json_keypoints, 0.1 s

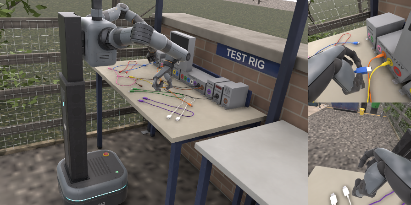R 280 -439 991, 4 -47 -88, -97 18 -14, 18, tips 17 22 108, 26 70 109, 6 44 75, -13 40 67. L 574 190 937, 42 -6 -90, 5 -99 9, 3, tips 16 -31 107, 25 -58 109, 6 -45 63, -14 -43 56. Base. Camera -473 -1673 1568, 45 79 -41, 88 -47 7
{"right": {"points": [275.3, -382.7, 1096.8, 298.5, -442.6, 993.6, 261.1, -435.5, 988.2], "thumb": [17.1, 21.9, 107.5], "index": [26.1, 70.2, 108.6], "middle": [5.6, 43.5, 75.3], "ring": [-13.1, 40.0, 66.7]}, "left": {"points": [523.1, 197.4, 1045.1, 574.4, 178.6, 937.7, 573.3, 201.9, 935.6], "thumb": [16.4, -31.4, 107.3], "index": [24.9, -57.9, 109.3], "middle": [5.6, -44.9, 62.9], "ring": [-13.6, -43.3, 55.9]}, "base": [0.0, 0.0, 0.000]}

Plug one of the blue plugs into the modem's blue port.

{"right": {"points": [275.3, -382.9, 1096.6, 298.5, -442.8, 993.4, 261.0, -435.7, 988.1], "thumb": [17.1, 21.8, 108.3], "index": [26.4, 70.2, 108.6], "middle": [5.6, 43.5, 75.4], "ring": [-13.0, 40.0, 66.6]}, "left": {"points": [531.8, 149.9, 1044.0, 583.7, 135.0, 936.4, 581.9, 154.8, 934.6], "thumb": [19.4, -43.4, 102.3], "index": [23.9, -45.9, 102.3], "middle": [5.6, -44.9, 62.8], "ring": [-13.4, -43.4, 55.9]}}
